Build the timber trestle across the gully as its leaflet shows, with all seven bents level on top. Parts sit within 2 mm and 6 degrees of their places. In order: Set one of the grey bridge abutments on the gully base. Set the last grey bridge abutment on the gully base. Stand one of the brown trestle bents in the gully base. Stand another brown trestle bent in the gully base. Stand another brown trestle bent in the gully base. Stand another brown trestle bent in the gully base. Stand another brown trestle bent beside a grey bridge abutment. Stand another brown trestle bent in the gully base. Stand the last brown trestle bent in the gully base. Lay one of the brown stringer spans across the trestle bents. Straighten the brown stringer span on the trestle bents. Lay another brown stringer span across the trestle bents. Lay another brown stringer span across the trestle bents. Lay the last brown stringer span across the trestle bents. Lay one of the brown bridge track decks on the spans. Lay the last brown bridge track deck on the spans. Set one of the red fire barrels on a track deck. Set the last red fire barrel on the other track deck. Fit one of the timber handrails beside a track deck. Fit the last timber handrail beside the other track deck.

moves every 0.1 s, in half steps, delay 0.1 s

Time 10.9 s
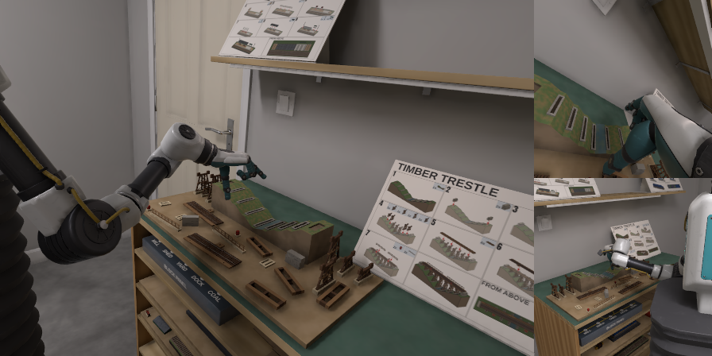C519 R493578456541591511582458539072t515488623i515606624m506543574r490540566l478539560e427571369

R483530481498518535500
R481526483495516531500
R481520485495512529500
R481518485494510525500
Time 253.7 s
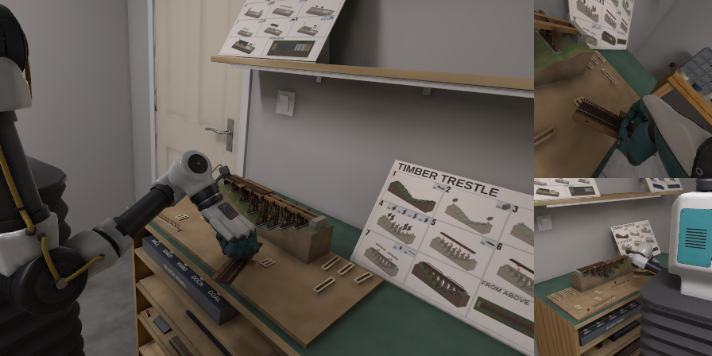C519 R497600399508600497587491451000t518540606i519552608m507545563r490543556l478542551e425581352

R597510484500542500500
R589518486500540500500
R581524487502536500500
R557528491502526500500
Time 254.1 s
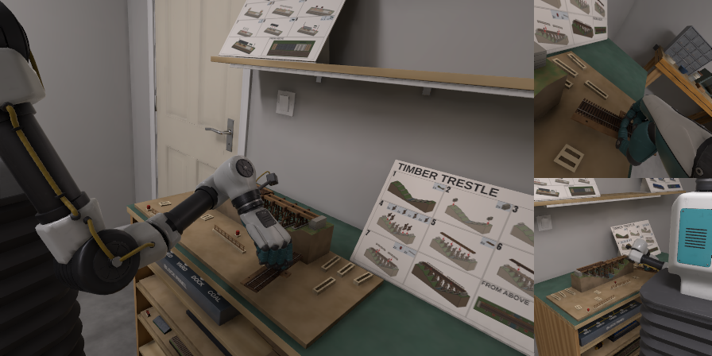C519 R516602396507600496570492429000t518540606i519552608m507545563r490543556l478542551e442575357

R534526495502514498500
R512518496500506498500
hold
hold
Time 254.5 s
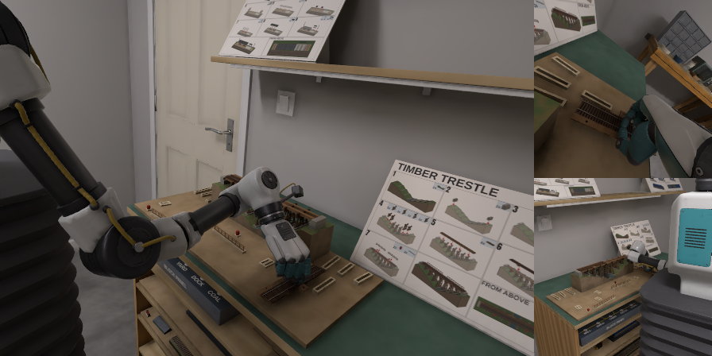C519 R524608394507600496560493420000t518540606i519552608m507545563r490543556l478542551e447572361

hold
hold
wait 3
R498498502
R497502505502498498500
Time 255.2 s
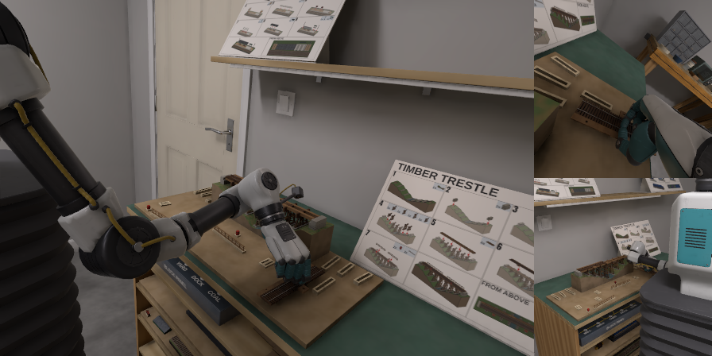C519 R524608394507600495560492420000t518540606i519552608m507545563r490543556l478542551e447572361

R497504509
R497506507
R498506502
R498506500
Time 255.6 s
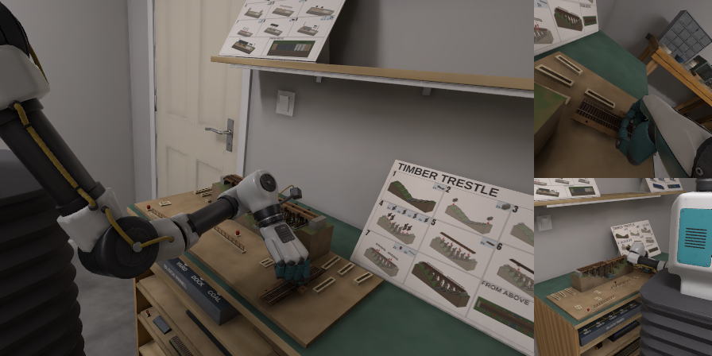C519 R524610395508600496561492421000t518540606i519552608m507545563r490543556l478542551e446572362

R498504498
R498502500
hold
R498498500
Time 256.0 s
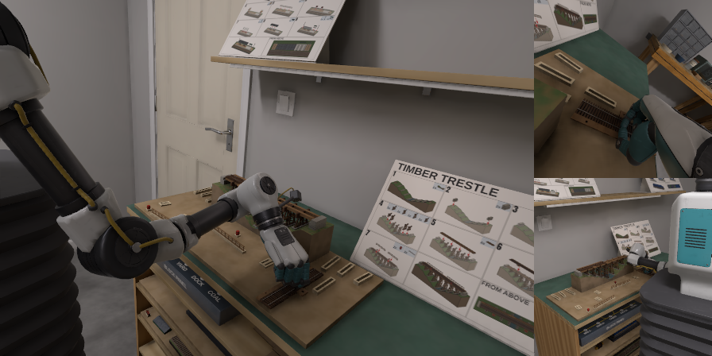C519 R524611395508600496560492421000t518540606i519552608m507545563r490543556l478542551e446572362

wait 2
Rt501503498i501497498
R498496500t500501500i500499500
Rt500498500i500502500
R498492500t500492500i499510500m500499504r500499502l500499502
R498480500t500494501i499509500r500498506l500498505
R498468500500498500500t500496500i499506500m500500506r500499504l500499504
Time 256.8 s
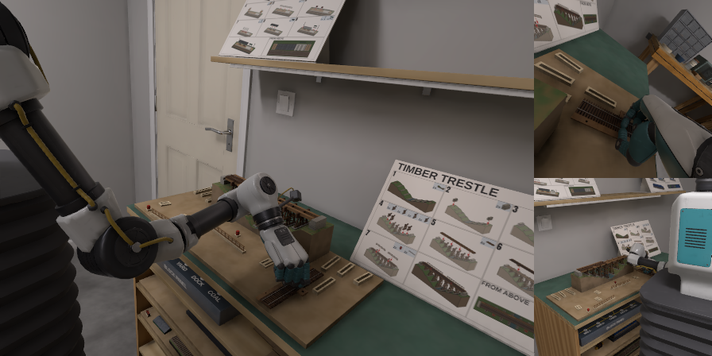C519 R524611395508600496561492421000t518537606i519555608m507544564r490543556l478541551e446572362

R500470502500492500500m500500506r500497504
R500480502500484500500m500500506r500498504l501500502
R503488504500474500500m500499503
R503488506500466500500m500500502r500500502l500500502
